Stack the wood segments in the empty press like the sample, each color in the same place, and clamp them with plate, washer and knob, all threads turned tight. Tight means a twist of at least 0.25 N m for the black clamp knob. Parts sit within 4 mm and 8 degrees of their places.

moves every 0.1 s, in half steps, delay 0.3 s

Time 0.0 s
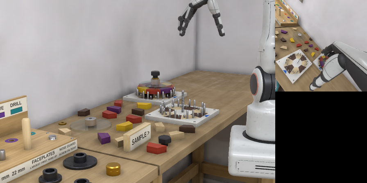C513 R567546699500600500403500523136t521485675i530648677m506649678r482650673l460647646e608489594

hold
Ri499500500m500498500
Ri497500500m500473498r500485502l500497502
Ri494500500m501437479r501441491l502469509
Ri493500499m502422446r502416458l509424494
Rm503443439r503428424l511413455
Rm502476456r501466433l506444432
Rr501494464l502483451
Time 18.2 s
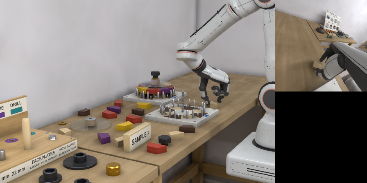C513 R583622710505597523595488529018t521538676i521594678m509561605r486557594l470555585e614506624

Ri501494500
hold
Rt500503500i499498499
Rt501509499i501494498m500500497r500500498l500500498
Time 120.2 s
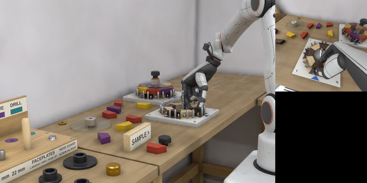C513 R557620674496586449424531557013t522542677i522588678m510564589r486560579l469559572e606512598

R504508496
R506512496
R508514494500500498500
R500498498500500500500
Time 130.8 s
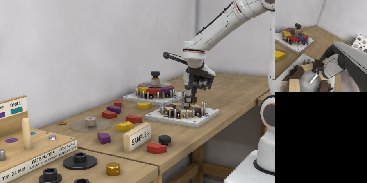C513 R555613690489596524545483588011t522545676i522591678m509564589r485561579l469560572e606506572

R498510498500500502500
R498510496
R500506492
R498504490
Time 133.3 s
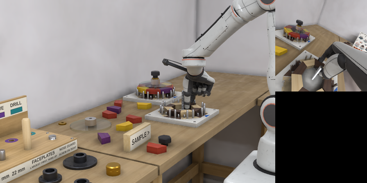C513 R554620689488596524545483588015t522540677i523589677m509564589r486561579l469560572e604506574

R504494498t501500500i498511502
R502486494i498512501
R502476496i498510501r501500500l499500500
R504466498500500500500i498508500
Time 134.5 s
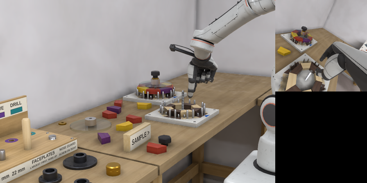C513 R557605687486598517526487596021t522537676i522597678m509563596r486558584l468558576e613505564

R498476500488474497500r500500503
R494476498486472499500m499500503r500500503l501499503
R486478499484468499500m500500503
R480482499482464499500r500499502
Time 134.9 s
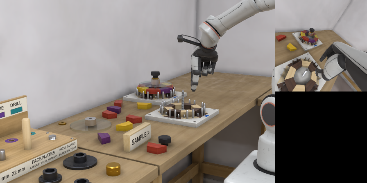C513 R558599687486599506505495600022t522537676i521597678m509562601r486558590l469557582e613505561

R470486499480458501500m500500502
R464490500480454503500
R460496502478450507500
R456500500478446509500
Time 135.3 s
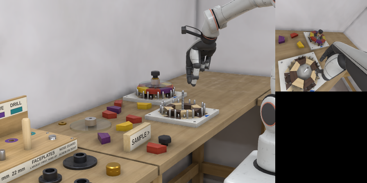C513 R555594686489599492482506598022t522536676i521597678m509562604r486557593l470556585e611505566

R452502498481440515500
R450502496485436519500
R450506494491434522500
R450510492497434526500
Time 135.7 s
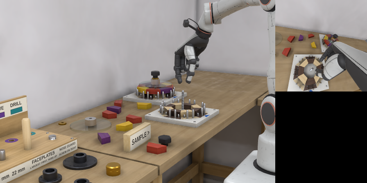C513 R547593686493596473447519583022t522536676i521597678m509562605r486557594l470556585e606507581

R455522486503434528500
R465534480507434528500
R479546475511432526500
R493556474515434521500
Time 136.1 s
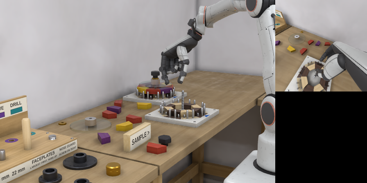C513 R535594684495593464412513545022t522536676i521597678m509562605r486557594l470556585e601513599

R505560474515438515500
R509556476511444512500
R509546482504460506500
R507534488500478500500
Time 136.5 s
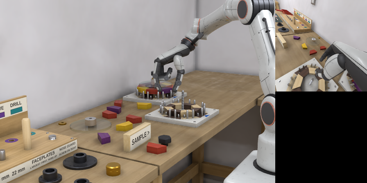C513 R530603680495596471400494497022t522536676i521597678m509562605r486557594l470556585e597519610

R506516492500490498500
hold
hold
R502500496498500500500
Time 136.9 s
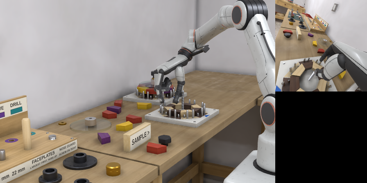C513 R532613677498597475406489466022t522536676i521597678m509562605r486557594l470556585e595524616

hold
hold
hold
hold
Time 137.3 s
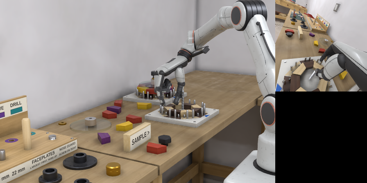C513 R532614677498597475407489465022t522536676i521597678m509562605r486557594l470556585e594524616

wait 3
R500512496t500504500i500495500
R500526496502502500500
R502530496i500495500
R502522496t500503500i500495500
R500512498i500496500
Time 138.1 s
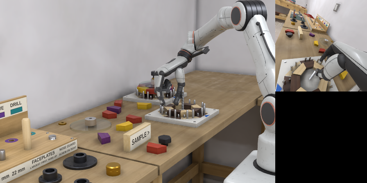C513 R532615677498597475407489465021t522537676i522596678m509562605r486557594l470556585e594524616

R500504500t499499500i499502500
Rt500504499i500496499m500500499r500501499l500500499
Rt501510497i501491497m500500496r500500496l501500496
Rt501515496i501487496
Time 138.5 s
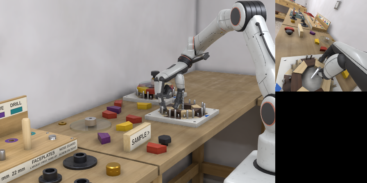C513 R532620676498597475407489465014t522540676i522590678m509562605r486557594l470556585e594525617

Rm500500495r500500496l501501496
Ri501488497m500500495r500500496l501501496
Rr500500496
Rm500500496r500501496l500501497
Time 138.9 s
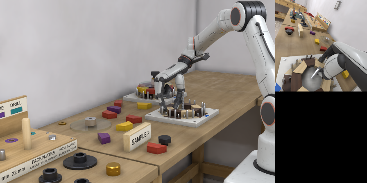C513 R532620676498597475407489465012t522541676i522588677m509562602r486557590l470556582e594525617

R504496502498504506500m500500496r500501496l500501497
R506494502496506510500
R506494500498506508500m500500496r500501496l500501497
R502498494t501509498i501492497m500500496l500501497
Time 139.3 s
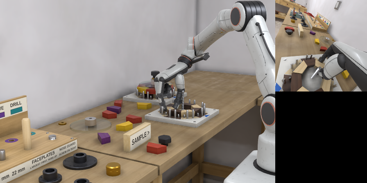C513 R532620676498597475407489465012t522542676i522588678m509562597r486557586l470557577e594525617

Rt501505499i501496499m500501496r499501497
R500498498r499502499l500501499
hold
R500498500r500502500
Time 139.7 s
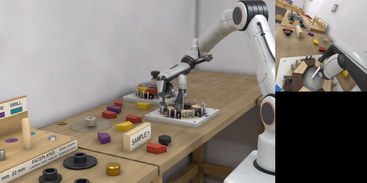C513 R532620676492596474406484469012t521542676i522588678m509563592r486558581l469558574e596524616

R500500498
R500502498
hold
hold
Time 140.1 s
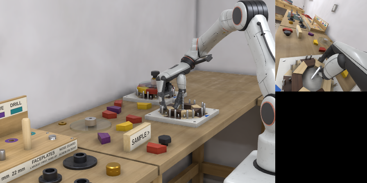C513 R532620676492596474406484469014t521541676i522589678m509564590r486560580l469559573e596524617

R498500498
R496500498t500502500i500498500
R494498498t500499500i500501500
R494496496t500499500i500502500
Rt500499500i500504500
hold
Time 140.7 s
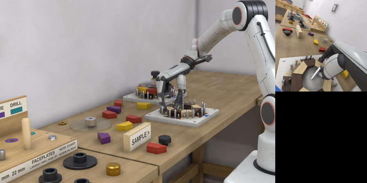C513 R532620676492596474406484468014t522541676i522588678m509564590r486560580l469559573e595524617

hold
Ri499504501
R498496498t500499499i499507501
R500488498t500494500i498514501m500501504r500499502l501498503
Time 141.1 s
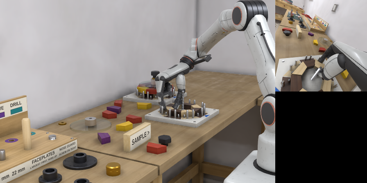C513 R531620676492596474406484468016t522538676i523588677m509563589r486560580l469559573e595524616

R502480498t500493500i498516501m500500506r500495505l500498504
R500470498t500496501i498516501m500496508r500498509l501497508
R494464498i498514500m499498509r500500506
R472460497502498502500i498509500m499500508r500499505l500500504
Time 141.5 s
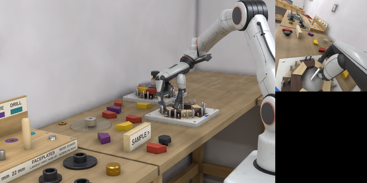C513 R532619676492596474406484468022t521535676i522593677m509564592r486559582l469558574e595524616

R448464498506494502500t500501500i500496500m500501507r500500503l500500502
R412472500512488501500i501493501m500500503r500500503l500500503
R388484499518482503500i501493500m500500502r500500503
R376496498524478505500r500500503l501500502
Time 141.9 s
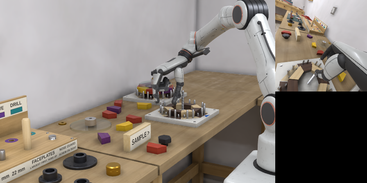C513 R527611676492597475407484467031t521533677i520608678m509562602r486557590l469556581e595523615

R372504498526476509500l501499501
R374514500527476511500i500499500m500500501
R378520500527478513500i500499500
R390526499523482511500
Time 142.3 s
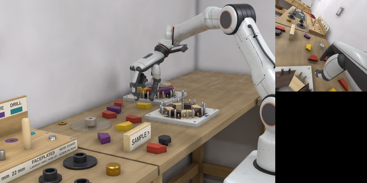C513 R503609677493599488413488452027t521533677i521601678m509562604r486557594l470556584e585527616

R404530500517484511500
R432528501510490510500
R462520502506496506500
R486506501
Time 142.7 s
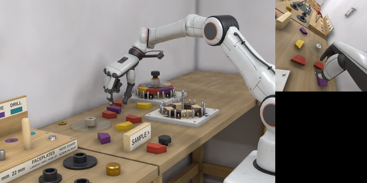C513 R477614677488599502423492437026t521533677i522601678m509561605r486557594l470555585e572537619

R498502500502500504500
hold
hold
hold
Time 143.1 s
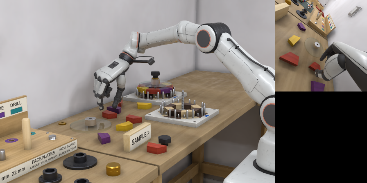C513 R469618677485599505425492434026t521533677i522601678m509561605r486557594l470555585e566543620

hold
R502512500t500505500i500495500
R502526502502502500500
R502530502t500505500i500495500
R502522498500500502500t500504500i500495500
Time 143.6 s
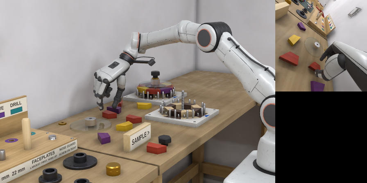C513 R469618677484598506425492434026t521533677i522601678m509561605r486557594l470555585e566542620

R502512498t500504500i500495500
R502502500t500504500i500494500
Rt500501500i500498500
Rt500506498i500493498m500500499r500500498l500501499
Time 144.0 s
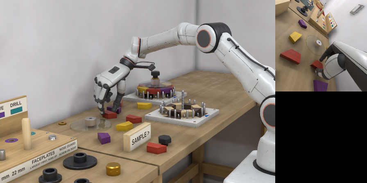C513 R469624678484598506425492434018t521539677i522595678m509561605r486557594l470555585e566543621

R502498498t501512497i501488497m500500496r500500496l501500496
Rt501515496i502485496m500500495r500500496l501501496
Rt501515496i502486496m500500495r500500496l501501496
Rt501516496i502485496m500500495r500500496l501501496
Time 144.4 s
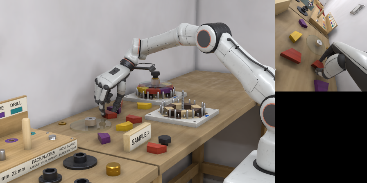C513 R469624678483598506425491434015t522540677i522592679m509561605r486557594l470555584e566543621

R502496498m500500496r500500496
R508486498m500500496r500501496l500501497
R516472499500502500500t501516496m500500496r499501496l500501497
R536450498500508500500
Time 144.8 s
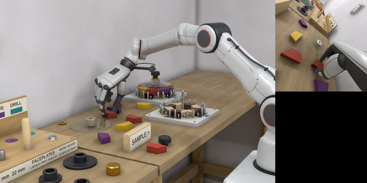C513 R469624678483598506425491434014t522541676i522591678m509562599r486557588l470557579e566543621

R556434495500512500500m500500496r499501496l500501497
R576420494500518500500
R588416494500522498500m500501497l500501498
R596416494500526498500m500502498r500502498
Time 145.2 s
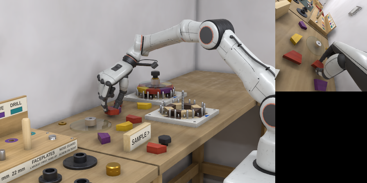C513 R473619678483598507423492436014t521541677i522591678m509562594r486557584l470558575e569538619

R598420493500528498500
R602424491498530498500
R604430489498530498500m500501499r499502499
R608434489500530498500
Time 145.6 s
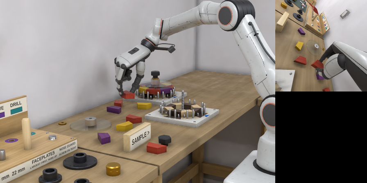C513 R491601677484598510414491450014t521541677i522591678m509563590r486558581l469559573e584521607

R612440489500530496500
R616452489498532496500
R618470490498532498500
R616506493498530498500
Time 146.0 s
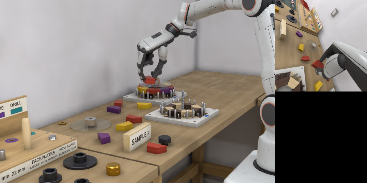C513 R514586676486598513405490471015t521541677i522591678m509564589r485561580l469559573e599510590

R610542495500528496500
R596572500500526496500
R584590500500526496500
R566590501500520496500
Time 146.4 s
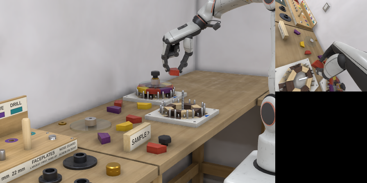C513 R539580675489598516401490494015t521541677i522591678m509565589r485561580l469559573e609506573

R552582502500516496500
R534560500500510498500
R518536499500506498500
R508516500
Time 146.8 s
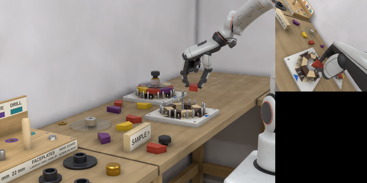C513 R558597675493598517401490513015t521541677i522591678m509565589r485561580l469559573e612505567

hold
hold
hold
hold
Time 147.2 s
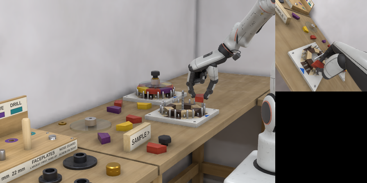C513 R563607675494598517402491518015t521541677i522591678m509565589r485561580l469559573e612505568

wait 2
R498500502
hold
R500498500
hold
R500500498
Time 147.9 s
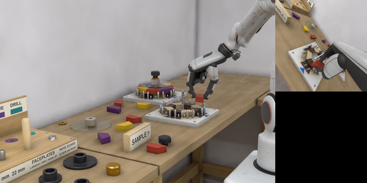C513 R563607675495598517402492518015t521541677i522591678m509565589r485561580l469559573e612505568

R500504498
R502508498
R502510498
R502510496
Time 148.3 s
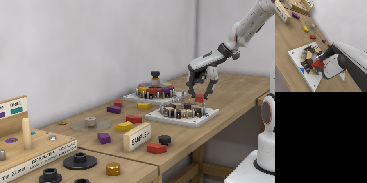C513 R563607675495598517402492518015t521541677i522591678m509565589r485561580l469559573e612505568

R500508496
R500506498
R498504500
R498504500
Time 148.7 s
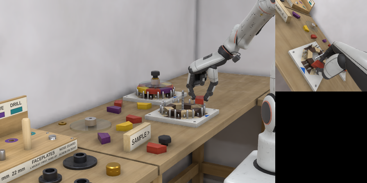C513 R563609675495598517402492518015t521541677i522591678m509565589r485561580l469559573e611506569

R498506500
R500508500
R500510500
R500510498
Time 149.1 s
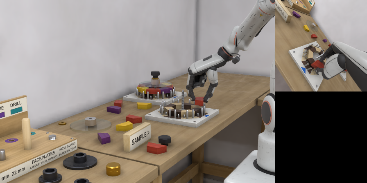C513 R563610675495598517402492518015t521541677i522591678m509565589r485561580l469559573e611506570

R502510498
R502510498
R502508500
hold
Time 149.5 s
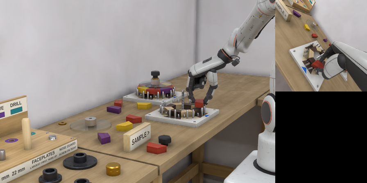C513 R563613675495598517402492518015t521541677i522591678m509565589r485561580l469559573e611506571

hold
Rt501513497i502488497
R502498498t500505499i501495499
Rt500499500i500501500
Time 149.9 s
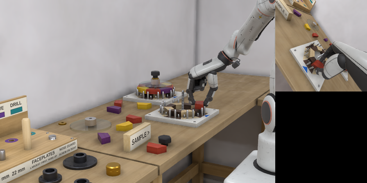C513 R563614675495598517402492518015t521541676i522591678m509565589r485561580l469559573e611506571

Rt500499500
R500498500t500498500i500501500
R500496500t500498500i500502500
R500492500t500495500i500505500m500499502r500499501l500499501
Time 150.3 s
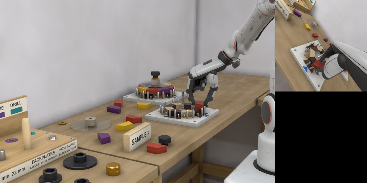C513 R563614675495598517402492518017t521540677i522593678m509565589r485561580l469559573e611506571

R500486500m500497505r500500505l500499502
R498476500m500499508r500498505l501497507
R498466496m499500508r500500507l501498505
R491456486498504500500m499500509r500498508
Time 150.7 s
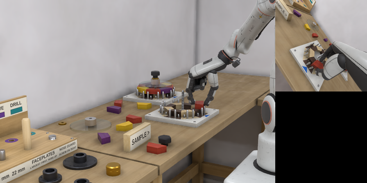C513 R563613675495598517402492518022t521537677i522597678m509564590r485560580l469559573e611506571

R483448475496510500500m500499507l501498504
R468446455494518496500m500499505r500498505
R459452440492524494500m500500503r500500503l501499504
R455464436492526494500m500500502r500499502
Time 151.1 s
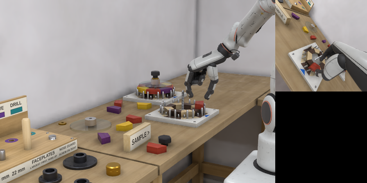C513 R562605673495598517402492520024t521535677i522599679m509562601r486558589l469556579e612505567

R457474440490526496500l501501502
R459482444490526496500
R462488448490526494500
R464492452490526494500
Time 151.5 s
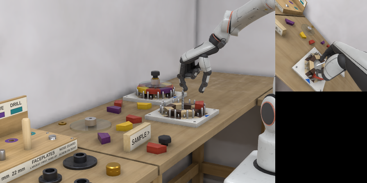C513 R553596660502599511407497538024t521535677i522599679m509561604r486557594l469555583e616506552

R464494452490526496500l500500501
R466494452492526496500
R466496452494526496500
R464498450494528496500
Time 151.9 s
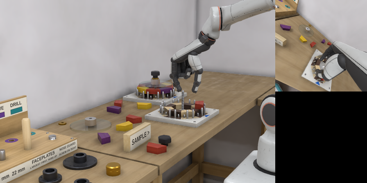C513 R545593649507600504417504555024t521535677i522599679m509561605r486557594l470555584e623508545

R464498450492530496500
R464498448494530498500
R463500444496532500500
R461500440496534500500
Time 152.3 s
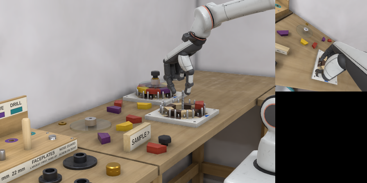C513 R538593637511599497430510571024t521535677i522599679m509561605r486557594l469555585e629509546

R459500438498536502500
R457502434500538506500
R457504428500538508500
R454508426502538510500
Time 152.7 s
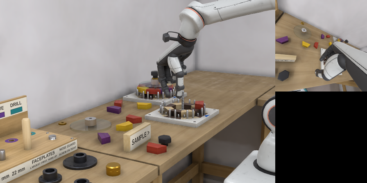C513 R530593624509599492450511586024t521535677i522599679m509561605r486557594l469555585e633509551

R454514424503538512500
R452524420503540514500
R452534420505540516500
R454554422505540516500
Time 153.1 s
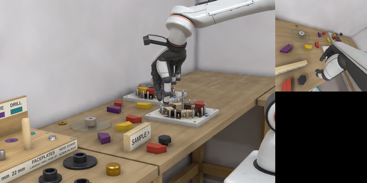C513 R520594608500600494476506597024t521535677i522599679m509561605r486557594l469555585e633508559

R458570426503538516500
R465576440501532514500
R474576455498526510500
R485558475498518506500
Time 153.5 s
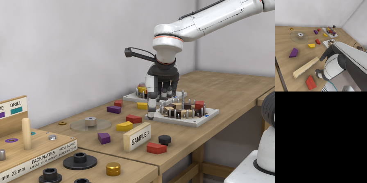C513 R509603591487599501506499600024t521535677i522599679m509561605r486557594l469555585e621506565

R493538488498510504500
R500518496
R502506500
hold
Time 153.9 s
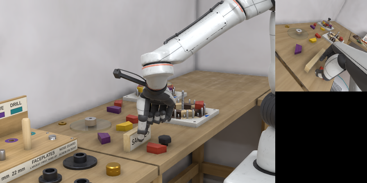C513 R504617582481598506523498597024t521535677i522599679m509561605r486557594l469555585e604506563

hold
hold
hold
R504500502
